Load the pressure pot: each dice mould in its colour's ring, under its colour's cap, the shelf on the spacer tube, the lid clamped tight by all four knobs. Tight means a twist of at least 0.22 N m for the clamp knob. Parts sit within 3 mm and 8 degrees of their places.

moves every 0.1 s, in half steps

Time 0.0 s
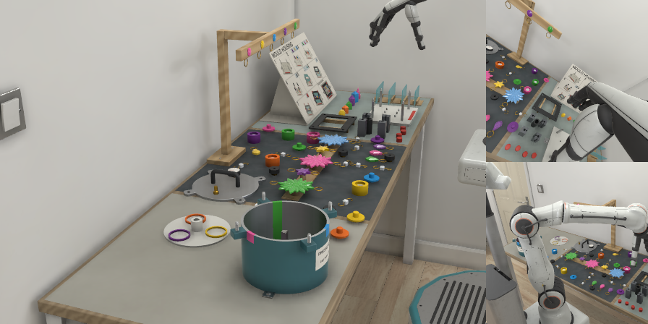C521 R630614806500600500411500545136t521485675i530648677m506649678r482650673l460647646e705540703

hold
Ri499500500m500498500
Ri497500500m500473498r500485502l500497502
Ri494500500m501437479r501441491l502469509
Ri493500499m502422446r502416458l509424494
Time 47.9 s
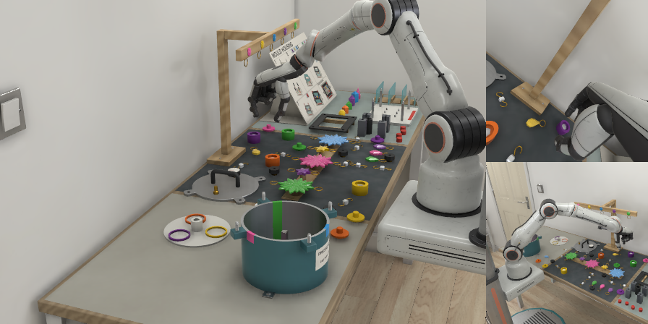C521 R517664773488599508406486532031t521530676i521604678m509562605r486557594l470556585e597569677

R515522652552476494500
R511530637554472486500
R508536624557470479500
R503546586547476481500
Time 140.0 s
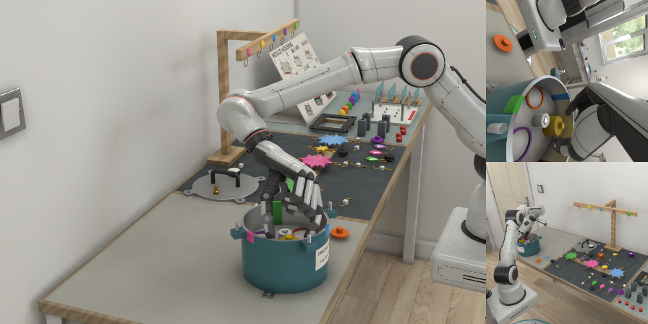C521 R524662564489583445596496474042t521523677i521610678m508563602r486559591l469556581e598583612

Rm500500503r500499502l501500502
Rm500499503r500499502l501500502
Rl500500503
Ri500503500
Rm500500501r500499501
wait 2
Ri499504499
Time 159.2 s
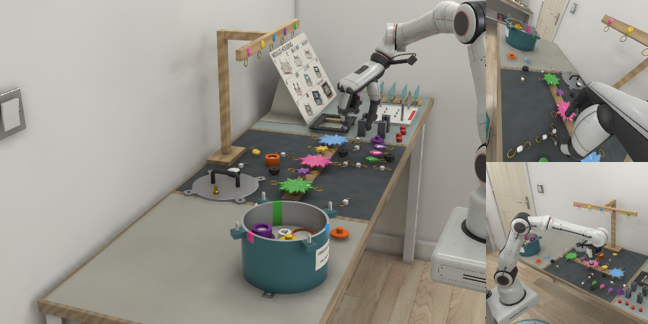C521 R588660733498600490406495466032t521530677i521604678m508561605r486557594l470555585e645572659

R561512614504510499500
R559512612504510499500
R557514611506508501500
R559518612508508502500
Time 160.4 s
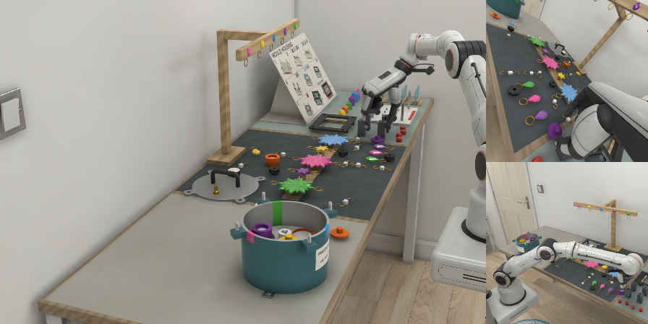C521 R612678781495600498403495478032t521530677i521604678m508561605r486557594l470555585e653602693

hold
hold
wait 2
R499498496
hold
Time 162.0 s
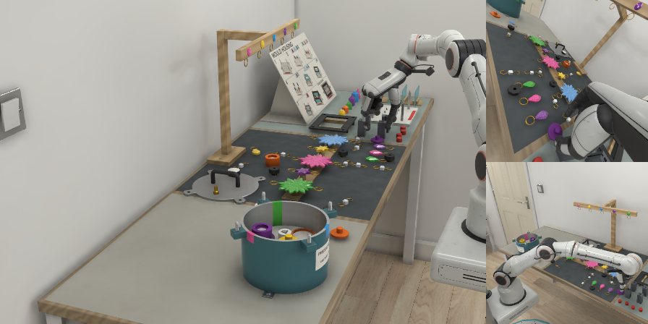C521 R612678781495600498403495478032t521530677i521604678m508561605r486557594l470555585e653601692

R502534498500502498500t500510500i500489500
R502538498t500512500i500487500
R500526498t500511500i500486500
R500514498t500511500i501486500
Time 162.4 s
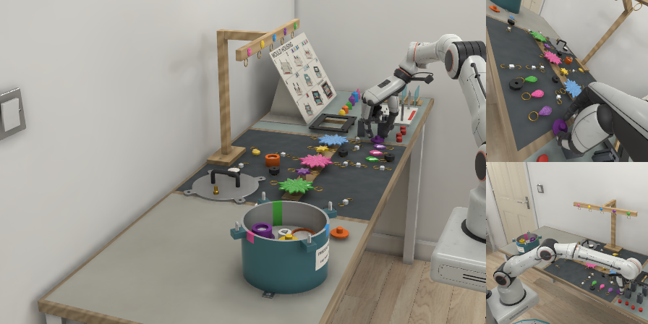C521 R612685781496600498402496479016t521540677i522593679m508561605r486557594l470555585e652603693

R500504498t500510500i501493500
Rt500500499i500496499
Rt501503499i501493498m500500498r500500498l500500498
Rt501503498m501500495r500500496l500500496
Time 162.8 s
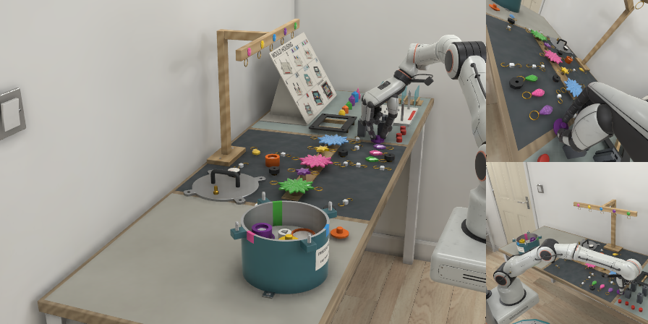C521 R612686781496600498402496479005t521546676i522583678m508562605r486557593l470555584e652603693

Rt501505499i501495499r500500496l501500496
Rt500506499i501495499m500500495r500500496l501501496
Rm500500496r500500496l501501496
Rm500500496r500501496
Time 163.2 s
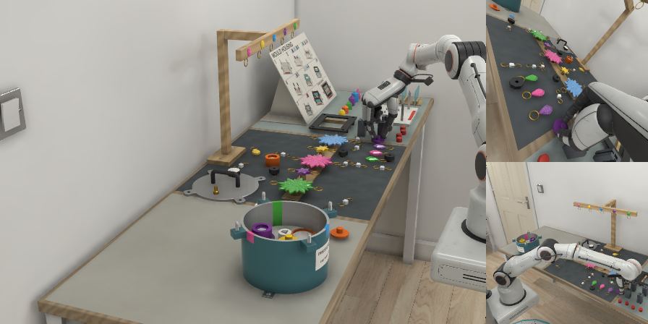C521 R612686781496600499402496479004t521546677i523581678m509562599r486557589l470556580e652603693

Rm500500496l500501497
Rm500501497r499502498
hold
hold
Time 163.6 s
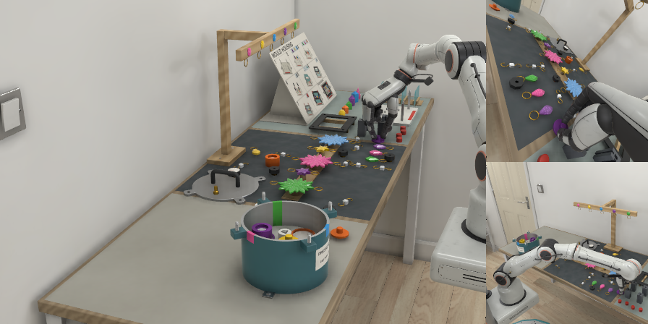C521 R612686781496600498402496479004t521546677i523580678m509563595r486558585l470557576e652603693

R500472498
R499444494
R491434482502496500500
R481444464500494500500t501506499i500495499r500501499
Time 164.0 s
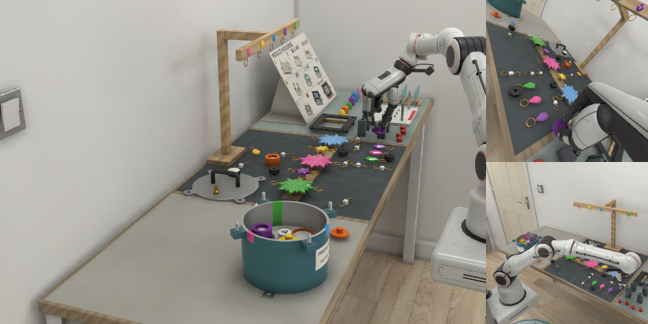C521 R612677780496600499403496477003t521547677i523580678m509563594r486558585l470557576e652599691

R462452433498490500500
R449456408498488500500
R440464394500486500500
R439470388500486500500t501504499
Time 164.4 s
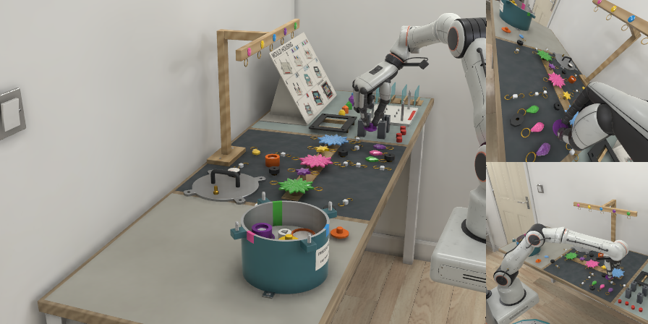C521 R600668759496600499405496468002t521548677i523579679m509563594r486559584l470557576e649584678

R438474384498486500500i501496499m500499501l500500501
R437476386496488499500t501503499i501497499m500499502r500500501
R437478386498490502500m500499503r500499502l501499502
R438480384498490502500t500502499m500500503r500499503l501499503
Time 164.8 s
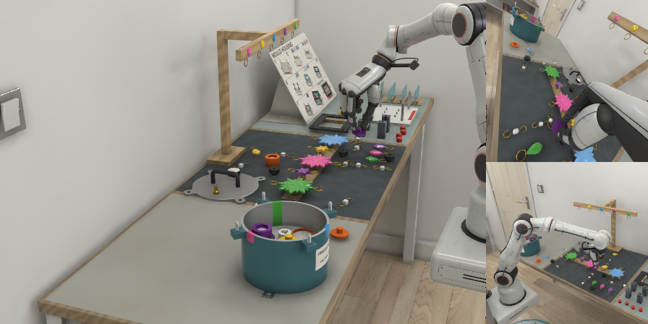C521 R588663737496600499408496461002t522548677i523579679m509562596r486559585l469557577e645572660

R439480386498490502500t500504499r500499503
R438480384498490502500t500505499i500495499r500500501l500500501
R439480384498490500500t501506499m500500498r500501498l500501498
R439480386498490502500i500494498m500500497
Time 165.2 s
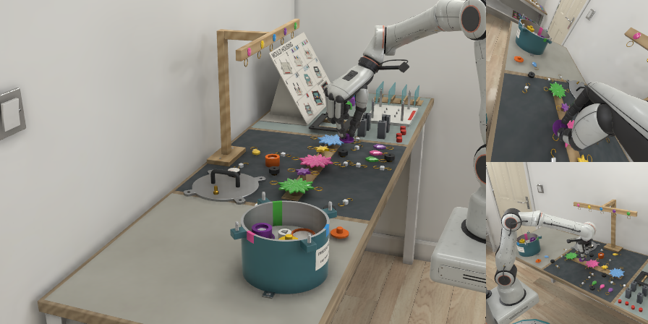C521 R573659709497600499412497453001t521548677i523579679m509562597r486559586l469557578e645565644

R441480388498490502500i501495498r500501497
R441480386498490502500t501504499i501496499m500500499r500500499
R439482384498490502500i500497499m500500501r500500501l501500501
R441482384498490502500i500497499m500500502r500499502
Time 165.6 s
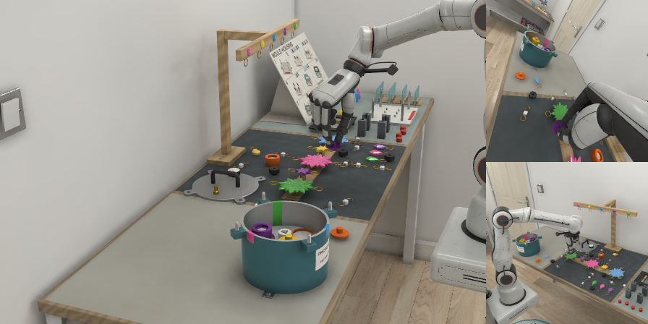C521 R560655684498600499415497447002t522548677i523579679m509562596r486559586l469557578e647562631

R441480386498490502500t500503499i500497499m500500503r500499503l501499502
R441480386498490502500i500498499m500500503l501499502
R441482384498488502500i500497499m500500503r499500502
R441482384497488504500t501504499i501496499m500500501l500500501
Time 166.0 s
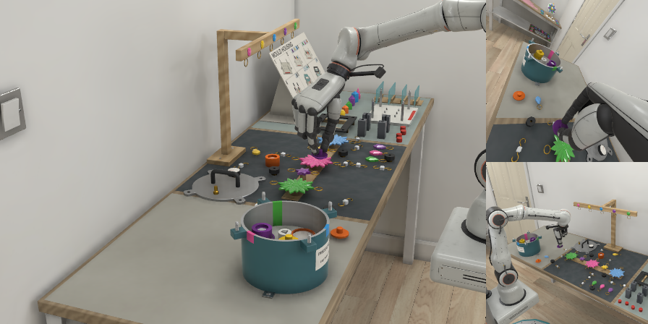C521 R548652660498600499420498440002t522548677i523580678m509562600r486558588l470556580e650561624

R441480384497490504500t501505499i501494499m500500499r500500499l500501499
R442480382497490504500i501494498m500500497r500501497l500501498
R443482385497492504500t500506499m500500496l500501497
R443482385497492504500t500505499i500496499
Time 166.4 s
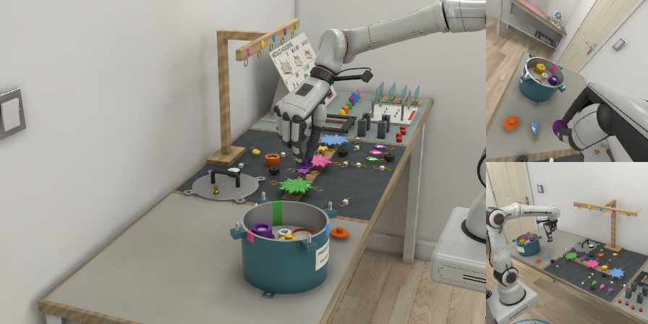C521 R537649637498600498424497435002t522548677i523578678m509562597r486559586l469557578e651560621

R441482384497492504500i500497499m500500499l501500500
R442482382498492502500m500500501
R442484382498494502500t500503499r500499501
R442484382497496504500i500497499m500500502r500499502l501499502
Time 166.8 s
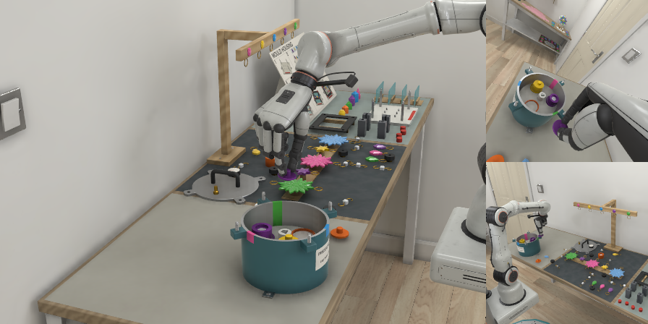C521 R525645612499600498428498431001t522548677i523579678m509562597r486559586l470557578e645561620

R443488385497496504500m500500503r500499503
R443494385l500499502
R451504398497498504500t501505499i501496499
R461514421i501495499m500500499r500500499l500501499
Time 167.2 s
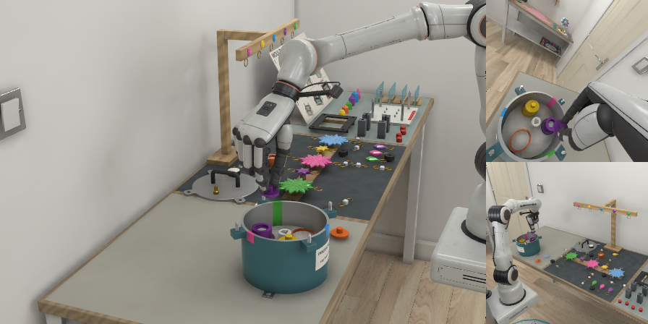C521 R513645586499600499430498429002t522548677i523579679m509562600r486558589l469556580e635563617

R475526452t500505499m500500498r500501498
R489534475m500500497l501501498
R497526493t500504499i500496499m500500499
R500510500497500504500t500503499i500497499l501500500
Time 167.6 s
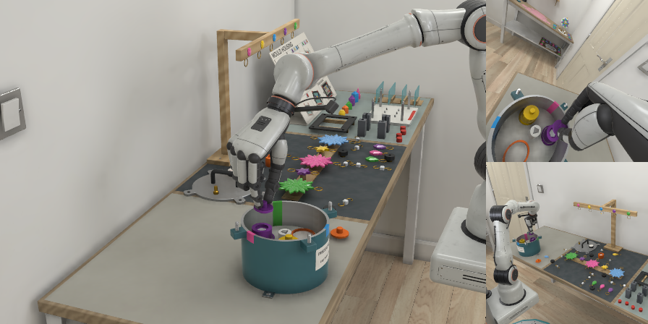C521 R510651581498600498430497429002t522548677i523579679m509562597r486559587l470557578e631564616

R500500502m499500502r500499501l500499501
Ri500498499m499500503r500499502l500499502
Rt500503499r500499503l500499503
Rm500500503
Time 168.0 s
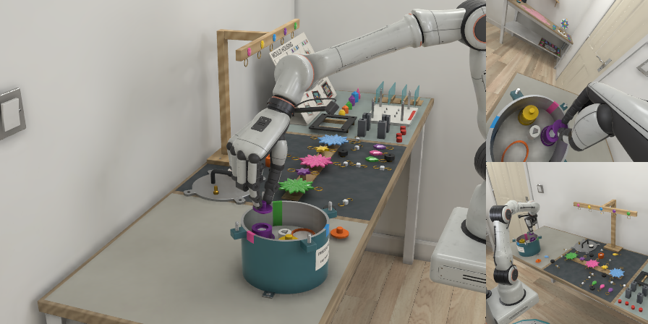C521 R510651581497600497430496429002t522548677i523580679m509562600r486558589l469556581e631564616

Ri500497499
Rt500505499i501495498m500499500l501500499
R504498503t500506499i501494498m500500497r499501497l501501498
R503498505m500500496l501501497
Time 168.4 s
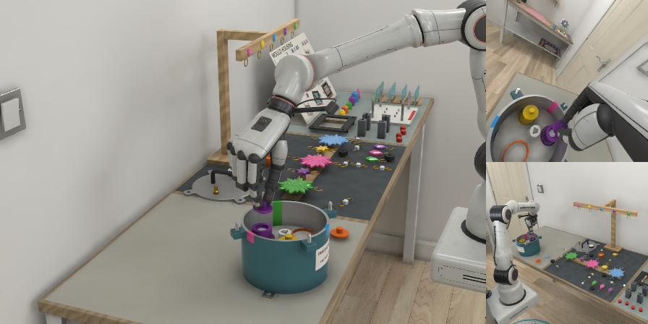C521 R510651581497600497430496429001t521548677i523579678m509562601r486558589l470556581e631564616

Rm500500496r500501496l500501497
Rm500500496r500501497l500501497
R504498501r500501497
Rt501505499i501495499
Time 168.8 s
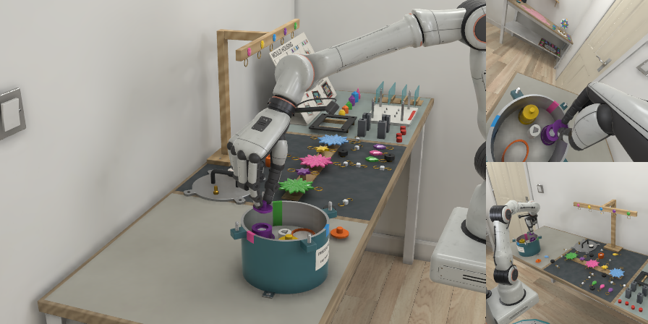C521 R510651581497600497430496429001t521548677i523579678m509562596r486559585l469558577e632564616

R502512500t501504499i501496499r499500500l501500500
R498536500m500500501r500500501l501499501
R496550499t500503499i500497499m500500502r500499502l501499502
R500548500498500500500m500500503r500499503l501499502
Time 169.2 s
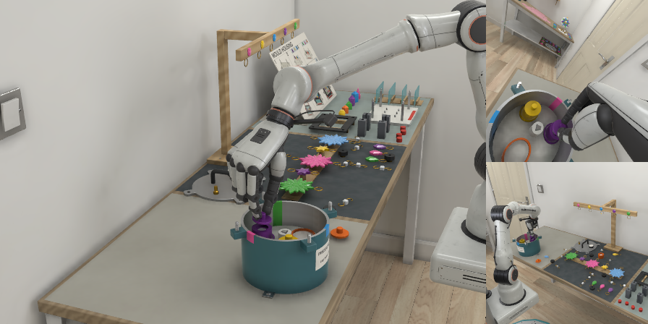C521 R509659581498600497430496429002t522548677i523579678m509562597r486558586l470557578e629565616

R502532500t500503499i500498499m500500503l501500503
R502514502m500500503r500500503
Rl500500502
Rt501505499i501495499r500500501
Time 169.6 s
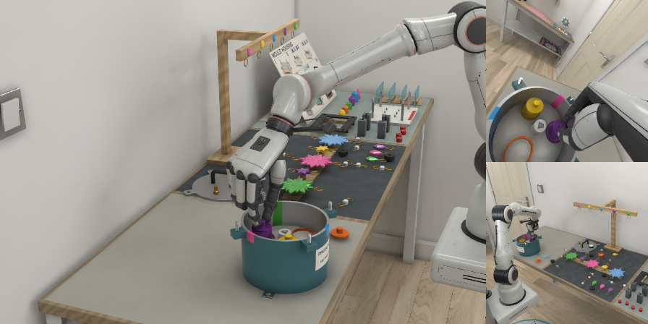C521 R509663581498600496430496429002t522548677i523580678m509562600r486558589l470557581e627565616

R504498501t500505499i501493499m500500498r500500498l500500498
Ri501493498m500500496r500501496l501501497
Ri500494498l501501497
Rt500504499i500496499
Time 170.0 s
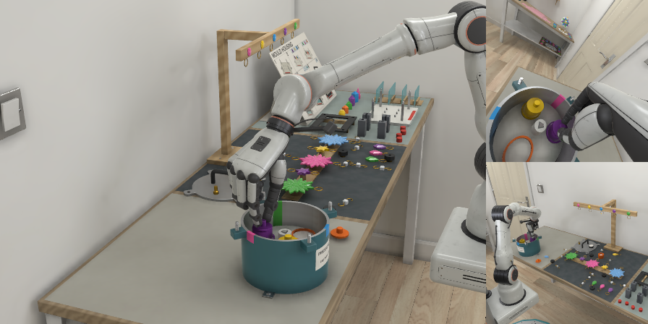C521 R509663581498600496430496429001t521548677i523578678m509563597r486559586l470557578e628565616

Ri500497499m500500501r499500500
Rt500503499i500497499r500499502l500499501
R502498500i500498499m500500503r500499503l500499502
R500498498t500502499m500499503r500499503l501499503
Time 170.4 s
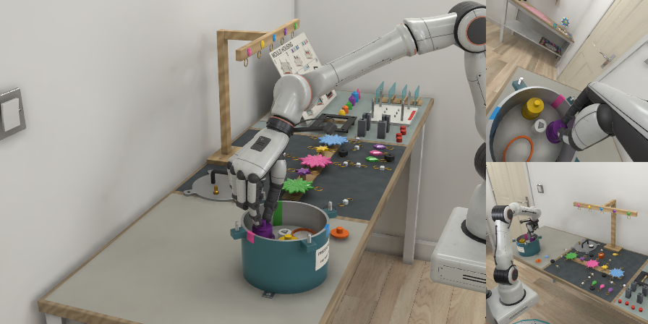C521 R509663581498600496430496429002t521548677i523579679m509562598r486558587l469557579e628565616

Rm500499503r500500503
Rt501503499i501497499m500500502l501500502
Rt501505499i501495498m500501500r500501500l501500500
Rt501506499i501494498m500501497r500501497l500501498
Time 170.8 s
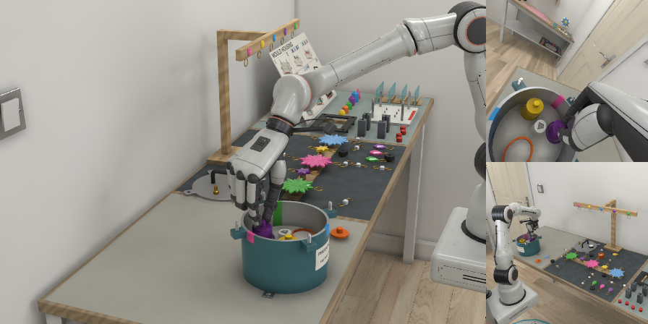C521 R509663580498600496430496429002t522548677i523579678m509562600r486558590l470556581e627565616

Rm500500496r500500496l500501497
Rm500500496r500500496l500501497
Rm500500497r500501497l500501497
Rm500500497
Rr499501498
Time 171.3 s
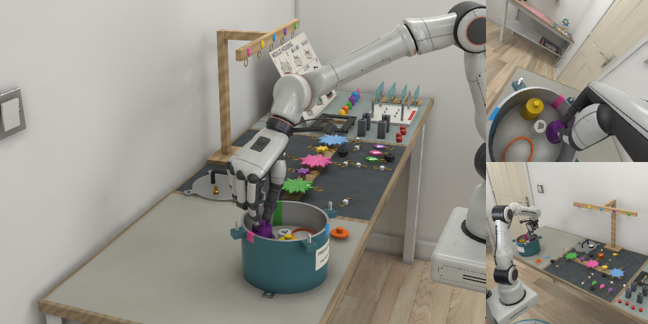C521 R509663580498600496430496429001t522548677i523579678m509563595r486559585l469558577e628565616

hold
Rt500503499i500497499
Rt500501500i500499500m500500501r501500501
Rt500499500i500501500
Rt500498500i500502500
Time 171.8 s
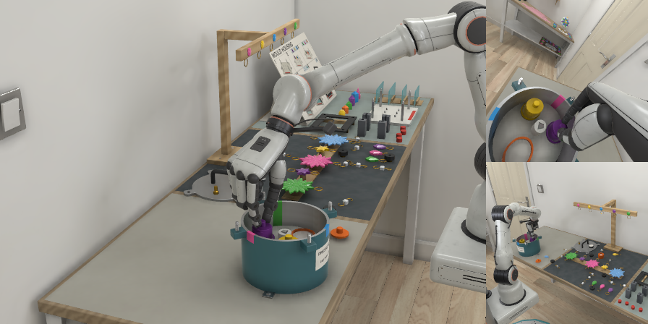C521 R509663580498600496430496429003t521547677i523580678m509563595r487559585l469558576e628565616

Rt500498500i500502500
Rt500497500i499503500
Rt500493500i498510500m500500503r499499503l500499502
R502498500t500488500i499515500l501498505
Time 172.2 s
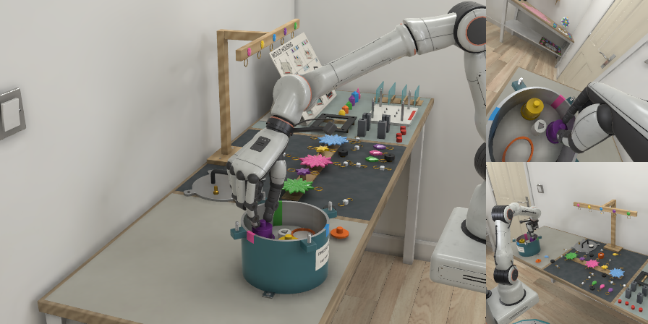C521 R509663580498600496430496429008t521544677i522583678m509563596r487559585l469558577e628565616

Rt500485500i499519500m500501505r499501505l501498505
Rt500483500i500519500m500500503r500500503l501499505
Rt500483500i499518500m499500503r500500503
Rt500489500m499500503r500499502l500500502
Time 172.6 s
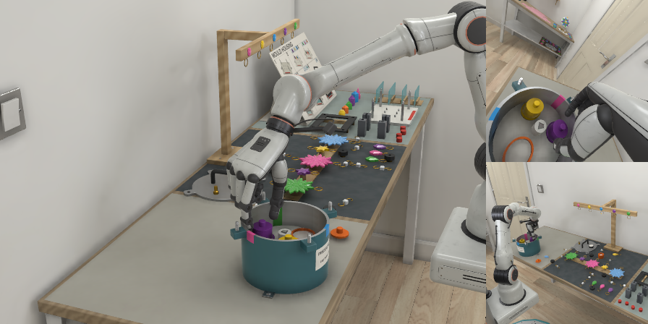C521 R509663581498600496430496429041t521522677i522605678m509563601r486559591l470556583e627565616

Rt500495500i499510500m500499504r500499502l500500502
Ri499511500m500500502r500499502
Ri499512500m500499502r500499502
Ri499513500
Ri499514500
Ri499514500
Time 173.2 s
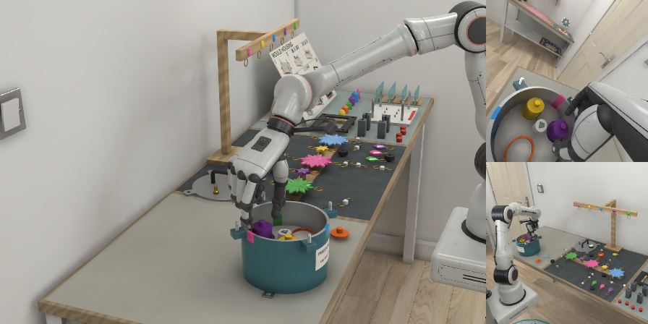C521 R510663581497600496430495429044t521519677i522608678m509562605r486557593l470556585e628565616

Ri499515500
Ri499516500
Ri498517499
Ri498517499
Ri498518499
Ri498518500
Ri498519500
Ri498520500
R495486497i498520499
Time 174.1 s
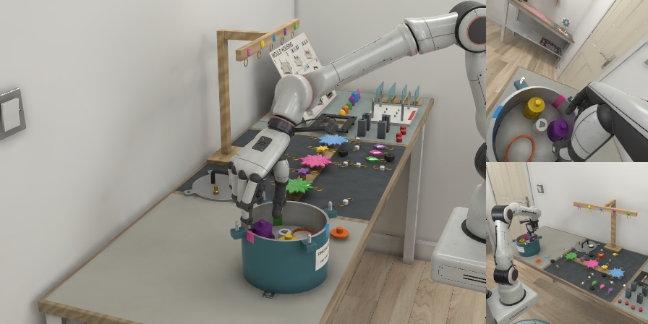C521 R510663581497600496430495429046t521519677i522611678m509562605r486557593l470556585e628565616

R495460497i498520499
R495444507502504498500
R496442528502512498500i497519499
R502462560503520495500i499498500
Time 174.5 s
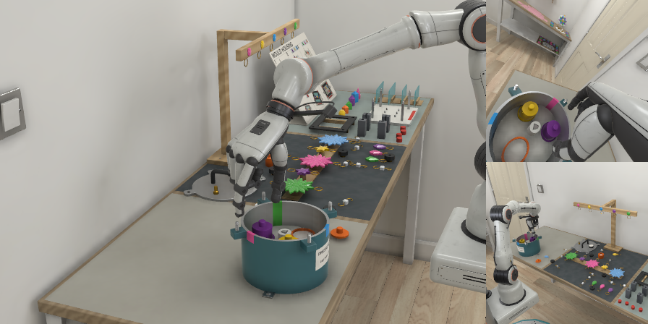C521 R509653584499600498426498432055t521519677i520630677m509562605r486557593l470556585e631564616

R508478595506528491500i501486501
R509490620508534489500i501485501
R510502626508536491500i501490500
R509508628512536492500
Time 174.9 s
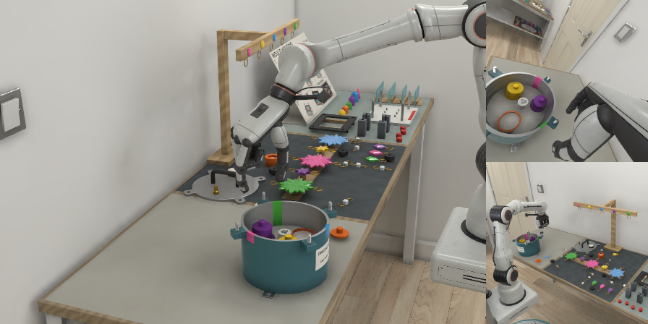C521 R511652610505600501412505453047t521519677i521614678m509562605r486557593l470556585e634563619

R511512631514534493500
R510514633513534494500
R509514630513534494500
R510514633515534497500
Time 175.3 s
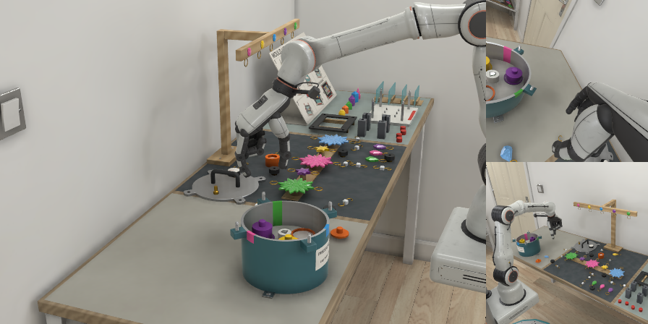C521 R513655639511599507403513479047t521519677i521613678m509562605r486557593l470556585e634563623

R511514631515532497500
R511514629516532499500
R511514629516532499500
R511512629516530501500
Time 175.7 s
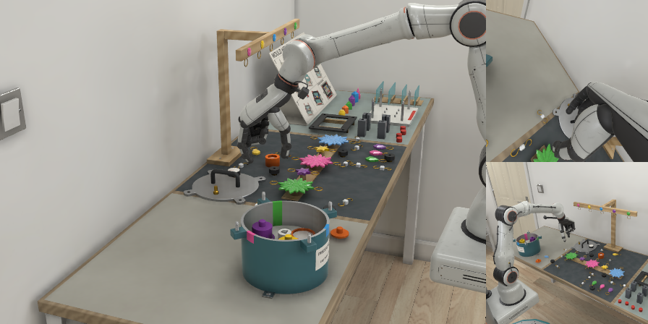C521 R515658667515598513401515504047t521519677i521613678m509562605r486557593l470556585e632564627

R513512631516528501500
R514514633518528502500
R513514629518526504500
R511514629517524505500
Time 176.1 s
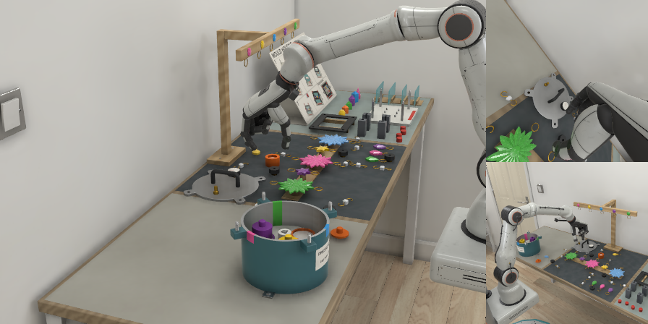C521 R517661696517597520404511526047t521519677i521613678m509562605r486557593l470556585e628566632

R513514631519524506500
R513518627520522504500
R514522625520520504500
R513530611517516505500
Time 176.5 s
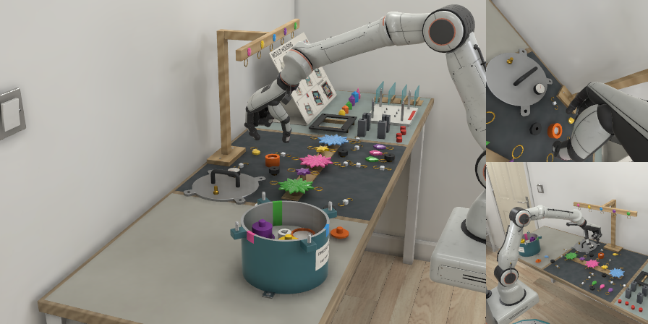C521 R519666724518594528410505542047t521519677i521613678m509562605r486557593l470556585e622571641

R510538584515510505500
R506546552512506502500
R502552523
R501544504
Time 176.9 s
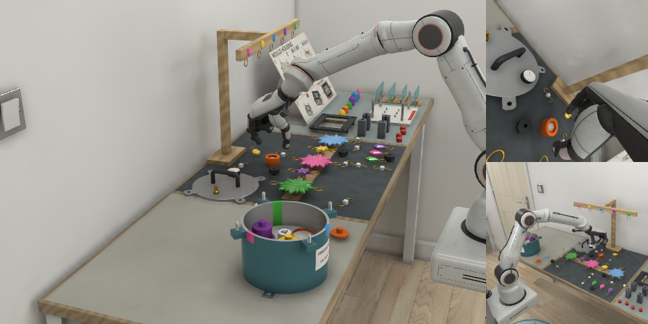C521 R520676734518593532411501546047t521519677i521613678m509562605r486557593l470556585e618574646

R502526498
R500506498
hold
hold
hold
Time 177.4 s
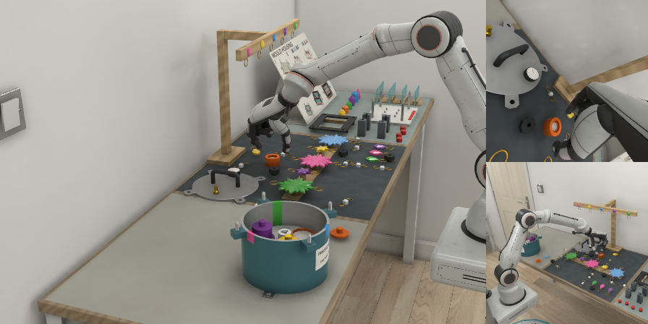C521 R520678734518593533411501546047t521519677i521613678m509562605r486557593l470556585e617575647

hold
hold
R501500496
hold
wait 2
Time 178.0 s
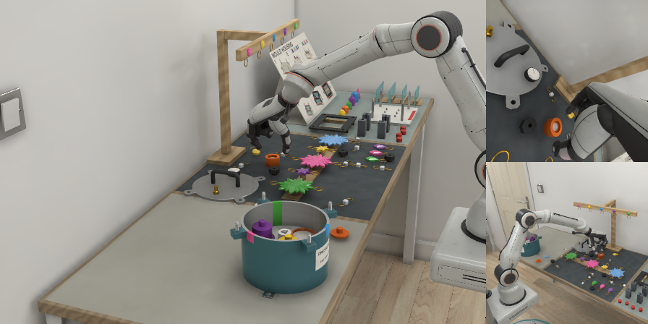C521 R520678734518593533411501546047t521519677i521613678m509562605r486557593l470556585e617575646

R502516498t500503499i500495500
R502534498500500502500t500509499i500489500
R502538498t500511500i500488500
R500526498t500511500i500488500
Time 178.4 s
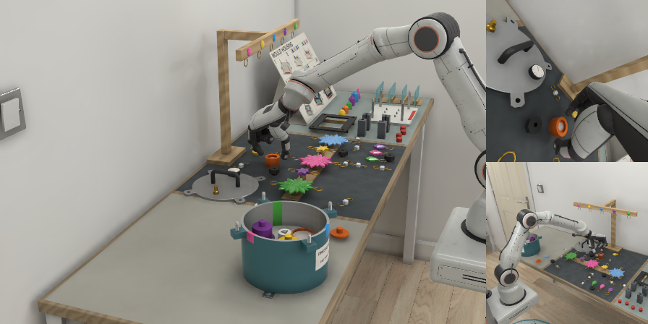C521 R520684734517593532411500546035t521527676i521604678m509562605r486557593l470556585e616576648

R500514498t500510500i500488500
Rt500510500i500488500
R502500500t500510500i500495500
Rt501502499i501496498r500500499l500500499
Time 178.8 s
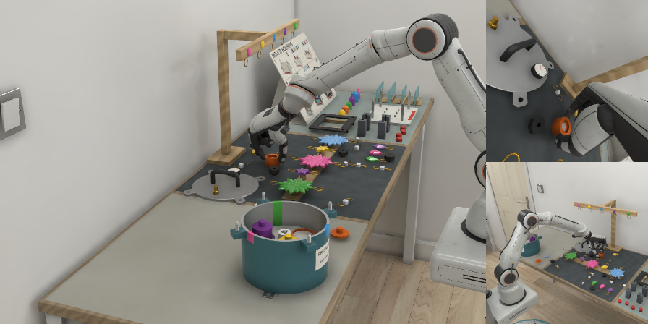C521 R520686733517593533411500546023t521534677i521596679m509562605r486557593l470556585e615577648

Rt502508498i502490497m500500496r500500496l501500496
R502500500t502512497i502485496
Rt501513497i501487497m500500495r500500496l501501496
Rt501515497i501485497m500500495r500500496l501501496
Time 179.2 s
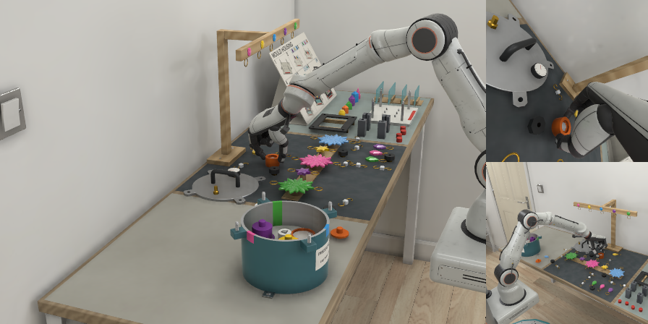C521 R520686734517593533411500546022t521534676i522594678m509562601r486557589l470556581e615577648

Rr500501496
Rm500500496r500501496l500501497
R502494498m500500496r500501496l500501497
R502472498
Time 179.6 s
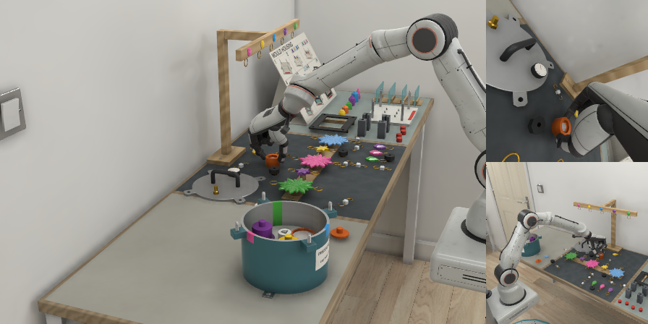C521 R520686734517593533411500546022t521535676i521594678m509562596r486558585l470557577e615577648

R502446498m500500496r500501496l500501497
R501434484m500500496l500501497
R501438464500502500500
R502444429500506498500m500501497r499502498l500501498
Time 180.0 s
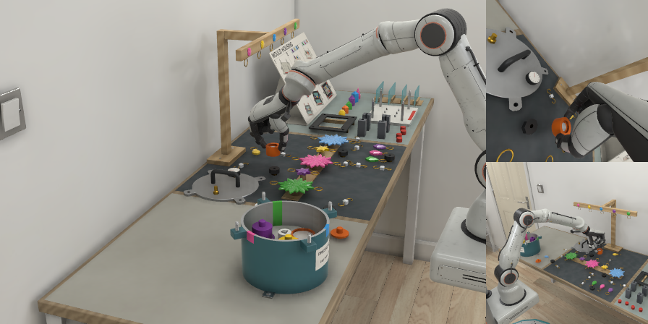C521 R520674730517593533411500546022t521535676i521594678m509562591r486559581l469559573e620573643

R503450403500508498500
R503458384500510498500
R506464379498512498500
R506470377498514498500
